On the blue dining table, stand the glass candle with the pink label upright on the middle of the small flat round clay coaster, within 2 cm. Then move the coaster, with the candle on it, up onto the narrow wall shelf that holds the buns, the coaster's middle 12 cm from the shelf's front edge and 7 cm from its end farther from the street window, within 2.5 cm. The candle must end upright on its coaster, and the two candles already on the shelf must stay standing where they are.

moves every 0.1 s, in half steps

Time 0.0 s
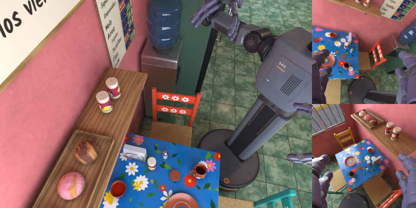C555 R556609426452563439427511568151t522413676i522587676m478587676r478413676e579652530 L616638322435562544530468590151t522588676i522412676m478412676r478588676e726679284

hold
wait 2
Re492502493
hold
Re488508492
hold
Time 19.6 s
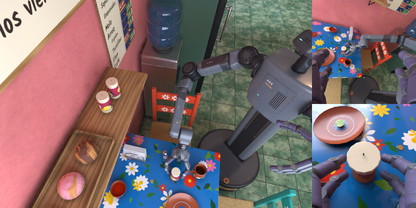C555 R530806337479573436405500531075t522453675i522547675m478547676r478453676e558723479 L616666322435562544530468590151t522588676i522412676m478412676r478588676e726708284

R503520509467500511500
R502522507467500511500
R500526506470502509500
R501526504475502507500
R502520501481500507500
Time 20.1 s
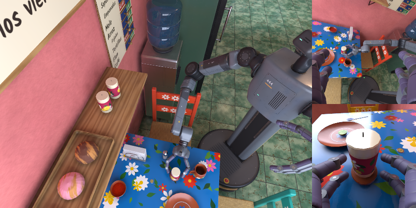C555 R530811338473551418405500532075t522453675i522547675m478547676r478453676e566729485 L616666322435562544530468590151t522588676i522412676m478412676r478588676e726708284

R500514500488500505500
hold
R500502500
hold
hold
hold
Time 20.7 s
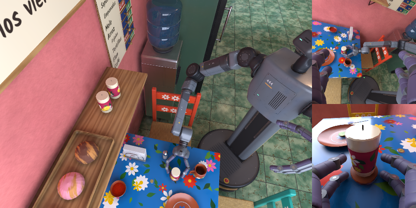C555 R530813338472546416405500532075t522453675i522547675m478547676r478453676e567731485 L616666322435562544530468590151t522588676i522412676m478412676r478588676e726708284

R500500500499500502500
R500502500497500501500
R500506500
R499506502
R499508502
R499510502
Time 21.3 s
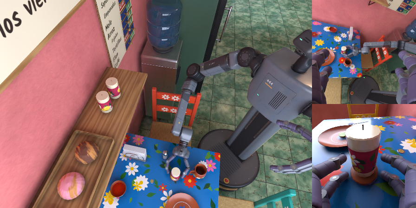C555 R530813338472544415405500532075t522453675i522547675m478547676r478453676e568732485 L617666322435562544530468590151t522588676i522412676m478412676r478588676e726708284

R500500500
hold
hold
hold
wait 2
Rt500505500i500495500m500495500r500505500
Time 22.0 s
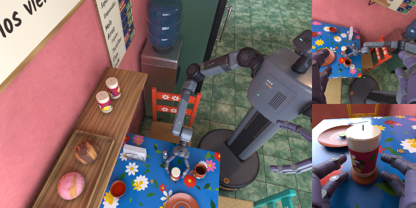C555 R530813338472545415405500532075t522453675i522547675m478548676r478453676e568732485 L616666322435562544530468590151t522588676i522412676m478412676r478588676e726708284

hold
R499500502m500495500
Rt500505500i500495500m500495500r500505500
Ri500495500m500495500r500505500
Rt500504500m500495500r500505500
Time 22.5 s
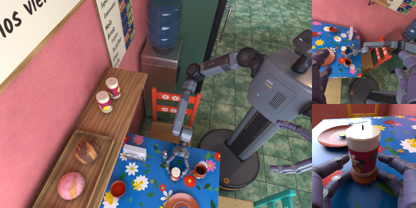C555 R530813338472545415405500532063t522459675i522541676m478542676r478457676e568732485 L616666322435562544530468590151t522588676i522412676m478412676r478588676e726708284

Rt500504500i500496500m500499500r500501500
Rt500504500i500496500m500501500
Rt500504500i500496500
Rt500504500i500496500
Rt499500500i500499500m500499500r500501500
Rt500505499i500491498m500489498r500511498
Rt500512497i500482495m500480496r500520496
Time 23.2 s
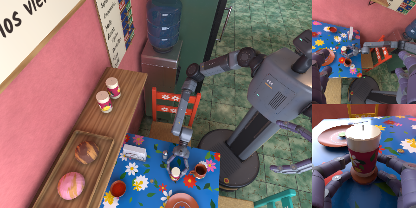C555 R530813338472545415405500532051t522465676i522536676m478541676r478459676e568732485 L616666322435562544530468590151t522588676i522412676m478412676r478588676e726708284

Rt500516495i500476493m500475494r500525494
Rt500515496i500478494
hold
Ri500478494
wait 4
R500502500
hold
hold
R500490500
R500478500
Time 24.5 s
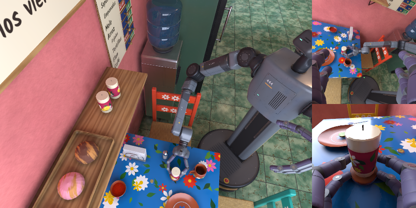C555 R530813338472545415405500532048t522467675i522534675m478539676r478460676e568732485 L616666322435562544530468590151t522588676i522412676m478412676r478588676e726708284

R499456497
R501442498
R502430501
R502426501
R500422500
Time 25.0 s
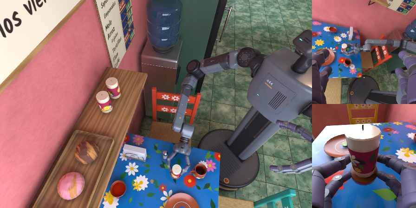C555 R530798338472545415405500532048t522466675i522534675m478539676r478460676e568728491 L616666322435562544530468590151t522588676i522412676m478412676r478588676e726708284

R499422504
R498422512500502500500
R496424520500504500500
R494422532500508500500
R490418543497512501500
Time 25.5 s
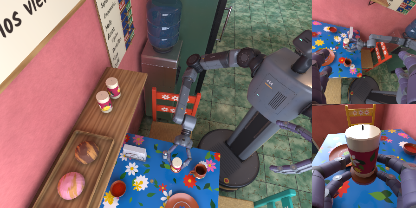C555 R529777343469546417406500535048t522466675i522534675m478539676r478460676e568723500 L616666322435562544530468590151t522588676i522412676m478412676r478588676e726708284

R489420553497514501500e515466553
R488420557500514500500
R486418558500514500500
R486420558500516500500
R488420559500516500500
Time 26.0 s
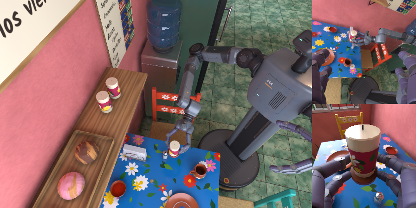C555 R525754358457545422412500548048t522466675i522534675m478539676r478460676e572710514 L616666322435562544530468590151t522588676i522412676m478412676r478588676e726708284

R488420559500516500500
R485422560500516500500
R486422558500514500500
R487426555500514500500
R488430551499514502500
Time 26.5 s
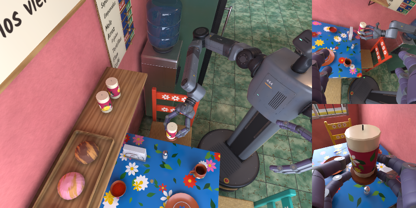C555 R522733375447546429420500560048t522466675i522534675m478539676r478460676e574686525 L616666322435562544530468590151t522588676i522412676m478412676r478588676e726708284

R489436549499512502500
R487438546500512500500
R487436546500512500500
R489436547500512500500
R489434549500512500500
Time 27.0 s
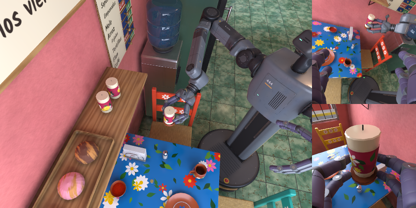C555 R518718387440546434426500567048t522466675i522534675m478539676r478460676e583656530 L616666322435562544530468590151t522588676i522412676m478412676r478588676e726708284

R489434549500512500500
R489434549499512502500
R489434549499514502500
R489434549500514500500
R489434549500512500500
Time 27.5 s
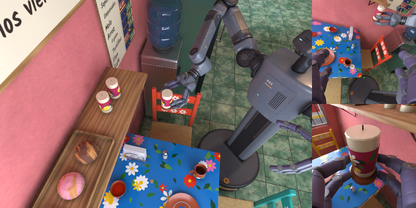C555 R515698402431546443436500577048t522466675i522534675m478539676r478460676e603633530 L616666322435562544530468590151t522588676i522412676m478412676r478588676e726708284

R487432548500512500500
R487430548500512500500e578460491
R487426553500514500500e564510518
R486424558500514500500e550542535
R485424560500514500500e537556537
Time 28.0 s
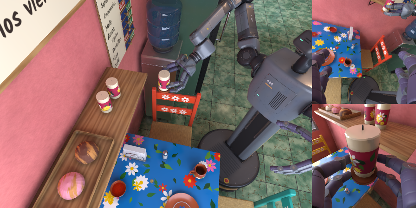C555 R511678416425546453446500584048t522466675i522534675m478539676r478460676e622628532 L617666321435562544530468590151t522588676i522412676m478412676r478588676e726708284

R487428555499514502500e529542526
R490436545499512502500
R492446537500510500500
R493458527500508500500
R495470522500506500500e503512505
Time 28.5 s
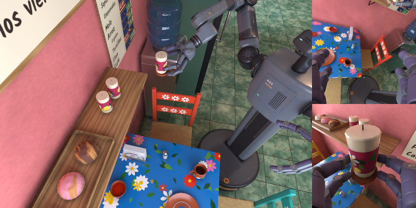C555 R508663428421546460455500589048t522466675i522534675m478539676r478460676e629635536 L616666322435562544530468590151t522588676i522412676m478412676r478588676e726708284

R496484513e496514507
Re497506503
hold
hold
hold
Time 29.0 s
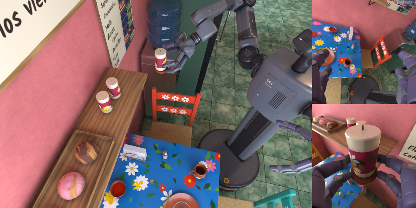C555 R507661430420546461457500590048t522466675i522534675m478539676r478460676e629637537 L616666322435562544530468590151t522588676i522412676m478412676r478588676e726708284

hold
hold
R483502501
R465504497
R451506495
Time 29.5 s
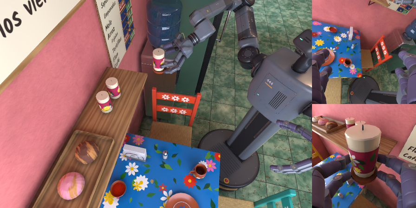C555 R504661430420546461457500590048t522466675i522534675m478539676r478460676e625636536 L617666322435562544530468590151t522588676i522412676m478412676r478588676e726708284

R440506496
R432506495
R430508497
R428508496
R428506496
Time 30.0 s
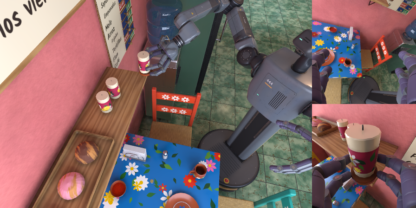C555 R485664429420546462457500590048t522466675i522534675m478539676r478460676e608637534 L616666322435562544530468590151t522588676i522412676m478412676r478588676e726708284

R428506496
R428506494
R432506495
R438508497i499478494m499478495r499523494
R449508496e459518485
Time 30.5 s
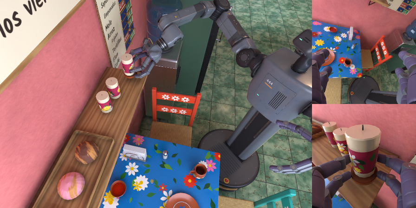C555 R465667428420547462457500590048t522466675i522534675m478539676r478460676e590644530 L616666322435562544530468590151t522588676i522412676m478412676r478588676e726708284

R457510497
R468512496
R476516497
R484518499
R489516501
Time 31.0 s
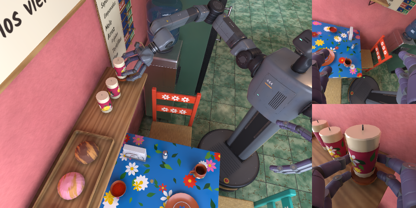C555 R456672427420546462457500590048t522466675i522534675m478539676r478461675e584647528 L616666322435562544530468590151t522588676i522412676m478412676r478588676e726708284

R496508499
R500500500
hold
hold
R503498499i499478495m499477495r499523495
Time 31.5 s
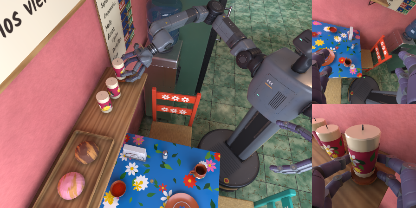C555 R455673427420546461457500590048t522466675i522534675m478539676r478461675e583648528 L616666322435562544530468590151t522588676i522412676m478412676r478588676e726708284

Ri499478495m499477495r499523495
Ri499478494m499477495r499523494
R501500498i499478494m499478495r499523494
R501502498i499478494m499478495r499523495
R503504499i499478494m499478495r499523495
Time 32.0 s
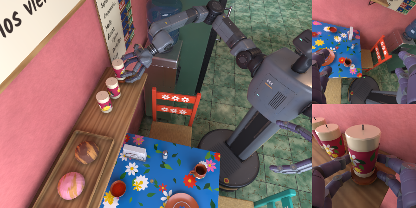C555 R455674427420546462457500590048t522466675i522534676m478539676r478461676e583648527 L616666322435562544530468590151t522588676i522412676m478412676r478588676e726708284

R502504501i499478494m499477495r499523495
R502502501i499478494m499478495r499523495
R500502500i499478494m499478495r499523495
R502504501i499478494m499478495r499523494
R502504501i499478494m499478495r499523494
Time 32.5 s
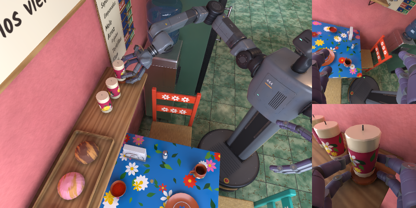C555 R455676427420546461457500590048t522466675i522534676m478539676r478461676e583648528 L616666322435562544530468590151t522588676i522412676m478412676r478588676e726708284

R502502501i499478494m499478495r499523494
R500504500i499478494m499477495r499523495
R500506500i499478494m499478495r499523495
R500498500500500500500i499478494m499477495r499523495
Ri499478494m499477495r499523495
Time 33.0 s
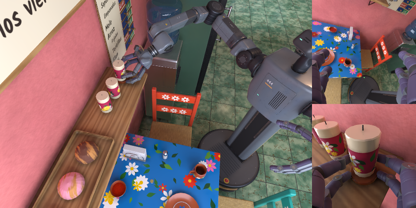C555 R455676427420545461457500590048t522466675i522534676m478539676r478461676e583649528 L616666322435562544530468590151t522588676i522412676m478412676r478588676e726708284

Ri499478494m499477495r499523495
Ri499478494m499478495r499523495
Ri499478494m499478495r499523494
Ri499478494m499478495r499523494
R500500500t500513497i499481495m499481496r499520496
Rt500505499i499492499m499492499r499508499
R502498501t500499500i500501500m500501500r500499500
Rt500498500i500502500m500502500r500498500
R500496500t500497500i500503500m500503500r500497500
R510494503t500496500i500503500m500503500r500497500
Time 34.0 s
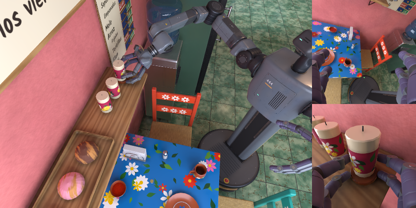C555 R455675427420545461457500590054t522463675i522537676m478542676r478458676e583648528 L616666322435562544530468590151t522588676i522412676m478412676r478588676e726708284

R522494509t500489500i500512500m500510500r500490500
R531494514t500481500i500520500m500517500r500483500
R537492516t500481500i500520500m500517500r500484500
R540492519m500510500r500491500
R542490520
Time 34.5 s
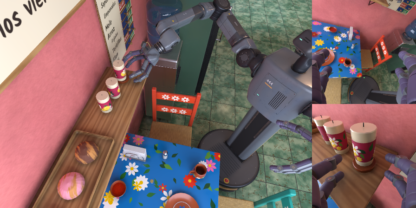C555 R465673431419545461457500590097t522442676i522558676m478560676r478441676e592644531 L616666322435562544530468590151t522588676i522412676m478412676r478588676e726708284

R547486523
R553484525
R557480526
R560476528
R559476527
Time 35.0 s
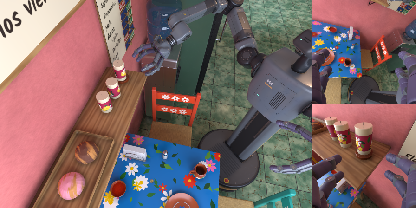C555 R479668438419545461457500590099t522441676i522559676m478560676r478441676e610638535 L616666322435562544530468590151t522588676i522412676m478412676r478588676e726708284

R553480525
R542484520
R531488514
R518494508
R505498504
